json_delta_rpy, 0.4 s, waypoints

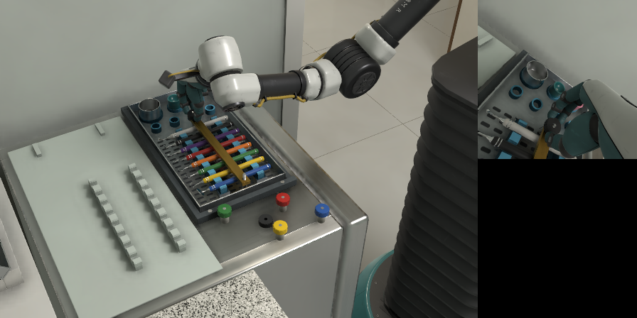R 506 -459 52, 0 -3 -100, -19 -98 3, 17, tips 14 29 125, 24 60 125, 6 62 125, -10 43 56, -22 42 51. Base. Camera 1115 472 901, -46 -59 -67, -78 63 -1

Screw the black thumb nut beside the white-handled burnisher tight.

{"arm": {"position": {"x": -0.3, "y": 0.1, "z": 1.1}, "rotation": {"roll": -0.1, "pitch": 0.3, "yaw": -13.1}, "grip": 0.03, "thumb": {"thumb_x": 3.6, "thumb_y": 17.3, "thumb_z": -5.0}, "index": {"index_x": -2.0, "index_y": -6.9, "index_z": -1.8}, "middle": {"middle_x": -0.2, "middle_y": -7.4, "middle_z": -3.0}, "ring": {"ring_x": -0.1, "ring_y": 0.3, "ring_z": -0.1}, "little": {"little_x": 0.3, "little_y": 0.0, "little_z": -0.1}}}
